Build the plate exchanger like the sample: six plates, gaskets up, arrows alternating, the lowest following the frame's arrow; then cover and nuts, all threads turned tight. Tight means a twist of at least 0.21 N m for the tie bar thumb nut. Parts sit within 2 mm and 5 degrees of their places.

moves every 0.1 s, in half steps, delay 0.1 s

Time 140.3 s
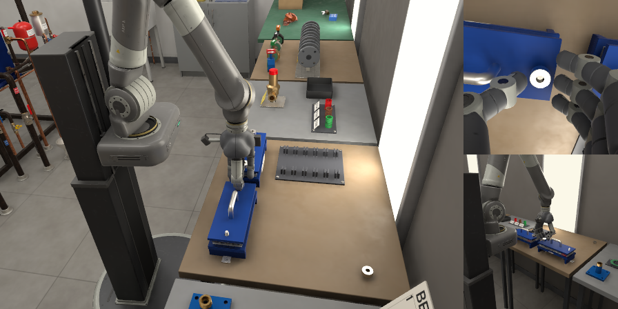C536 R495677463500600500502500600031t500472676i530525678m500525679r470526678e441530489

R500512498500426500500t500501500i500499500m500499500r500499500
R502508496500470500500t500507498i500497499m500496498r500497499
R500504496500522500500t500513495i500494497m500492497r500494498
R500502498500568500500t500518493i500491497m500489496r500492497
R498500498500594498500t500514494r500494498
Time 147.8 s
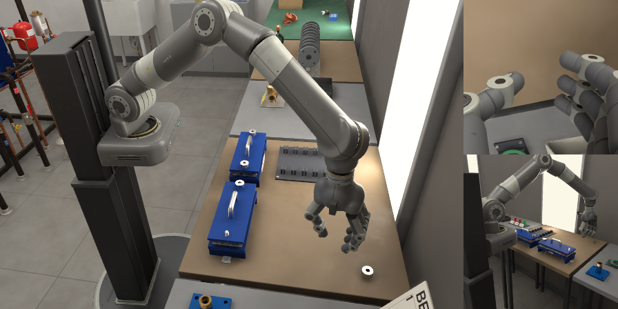C536 R557679404505600498590494457040t500468676i530530678m500531678r470530678e487564468

R571510432497488496500
R555506448498490496500
R537504464498494498500
R521502480498496498500
R509500493
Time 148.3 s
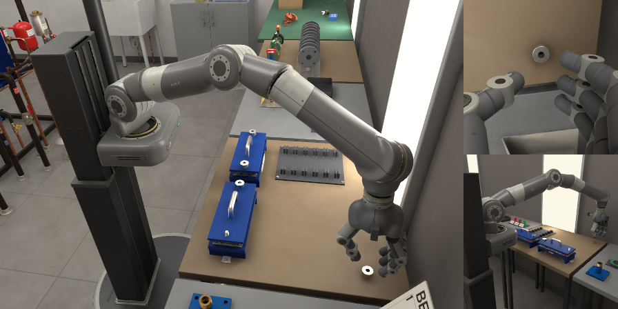C536 R572682390506600497594493466040t500468676i530530678m500531678r470530678e495586455

hold
hold
hold
hold
R502506504
R503514508
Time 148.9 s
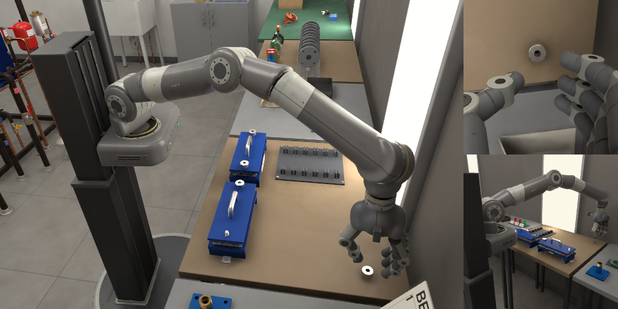C536 R572682389507600497594492467040t500468676i530530678m500531678r470530678e495587454

R505524513
R504534515
R502542514
R503544510
R503540506
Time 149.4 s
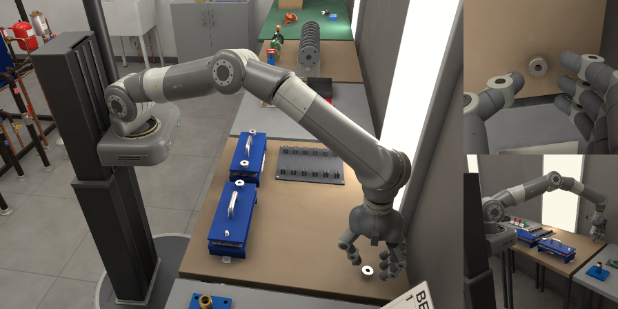C536 R573689393507600497594492467040t500468676i530530678m500531678r470530678e497589455

R502532502
R500520502
R498512500
hold
Rt500504500i500496500m500495500r500496500
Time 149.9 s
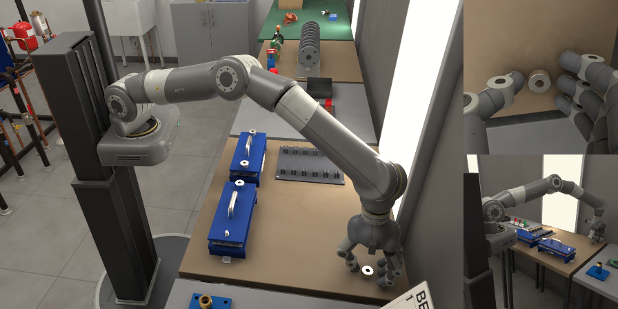C536 R574697394507600497594492467040t500468676i530530678m500531678r470530678e498593455

Rt500512500i500488500m500488500r500488500
Rm500488500r500488500
Rt500503500i500499500m500498500r500499500
Rt500505498i500499499m500497498r500499499
Rt500510496i500497498m500494497r500497498
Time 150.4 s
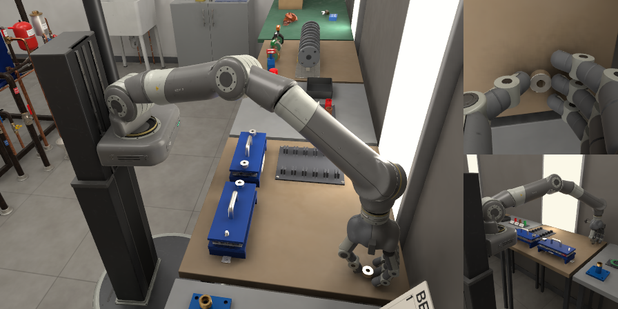C536 R573697394507600497594493467025t500475676i530520678m500523679r470520678e498593455

R500504500t500513495i500495498m500492497r500495498
Rt500512496i500495499m500490497r500495499
Rm500488497r500496499
hold
Ri500498499m500486496
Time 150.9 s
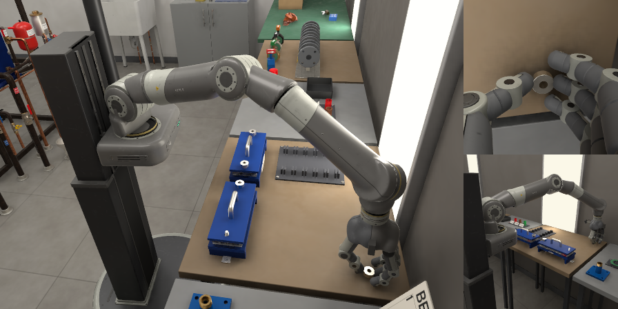C536 R573697394507600497594492467023t500479674i530516676m500525678r470516676e498593455

R500500500r500499500
R500494500
R498486500t500507498i500500501m500487496
R481474504500498500500t500503500i500503502m500489497r500503501
R461464507500492500500t500501500m500490497r500504501
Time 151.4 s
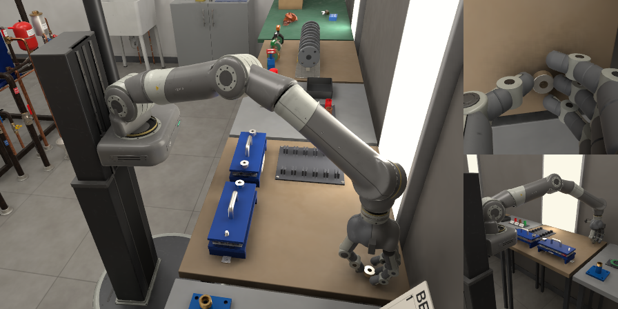C536 R573696394507600497594492467023t500479674i530515676m500525679r470515676e497592455

R436456514500486498500t500503499m500490497r500503501e469414522
R411456521500484498500t500506498m500490497r500501500e455398525
R392458525500480500500t500508497i500499499r500499500
R380460526500478500500t500510497i500498499m500489497r500498500
R376464527502478500500t500511496i500498499r500497499
